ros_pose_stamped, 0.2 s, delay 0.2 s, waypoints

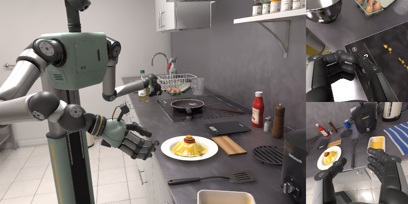R 661 -344 226, 63 64 -44, 59 -76 -25, 53, tips 0 -36 145, 23 34 147, 0 35 147, -23 35 146. L 71 822 73, -14 72 -68, 98 19 0, 0, tips 0 0 145, 23 -11 109, 0 -11 108, -23 -11 108. Base. Camera 1024 -936 531, -48 84 -25, 87 49 -5
right_pose: {position: {x: 0.6614, y: -0.3437, z: 0.2263}, orientation: {x: -0.822, y: -0.211, z: -0.454, w: 0.271}}
right_gripper: {position: 0.0528}
right_thumb: {thumb_x: 0.0000, thumb_y: -0.0357, thumb_z: 0.1447}
right_index: {index_x: 0.0230, index_y: 0.0342, index_z: 0.1468}
right_middle: {middle_x: 0.0000, middle_y: 0.0348, middle_z: 0.1467}
right_ring: {ring_x: -0.0230, ring_y: 0.0348, ring_z: 0.1464}
left_pose: {position: {x: 0.0715, y: 0.8223, z: 0.0732}, orientation: {x: -0.583, y: -0.707, z: -0.253, w: 0.310}}
left_gripper: {position: 0.0000}
left_thumb: {thumb_x: 0.0000, thumb_y: 0.0000, thumb_z: 0.1452}
left_index: {index_x: 0.0230, index_y: -0.0109, index_z: 0.1086}
left_middle: {middle_x: 0.0000, middle_y: -0.0115, middle_z: 0.1085}
left_ring: {ring_x: -0.0230, ring_y: -0.0111, ring_z: 0.1085}
base: {forward: 0.0000, left: 0.0000, turn_left: 0.000}

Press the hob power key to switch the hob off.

right_pose: {position: {x: 0.6617, y: -0.3442, z: 0.2262}, orientation: {x: -0.822, y: -0.211, z: -0.455, w: 0.271}}
right_gripper: {position: 0.0538}
right_thumb: {thumb_x: 0.0000, thumb_y: -0.0347, thumb_z: 0.1447}
right_index: {index_x: 0.0230, index_y: 0.0345, index_z: 0.1468}
right_middle: {middle_x: 0.0000, middle_y: 0.0353, middle_z: 0.1466}
right_ring: {ring_x: -0.0230, ring_y: 0.0357, ring_z: 0.1456}
left_pose: {position: {x: 0.0578, y: 0.8673, z: 0.0372}, orientation: {x: -0.581, y: -0.708, z: -0.254, w: 0.311}}
left_thumb: {thumb_x: 0.0000, thumb_y: 0.0004, thumb_z: 0.1454}
left_index: {index_x: 0.0230, index_y: -0.0110, index_z: 0.1091}
left_middle: {middle_x: 0.0000, middle_y: -0.0129, middle_z: 0.1092}
left_ring: {ring_x: -0.0230, ring_y: -0.0112, ring_z: 0.1084}
base: {forward: 0.0001, left: -0.0002, turn_left: 0.000}
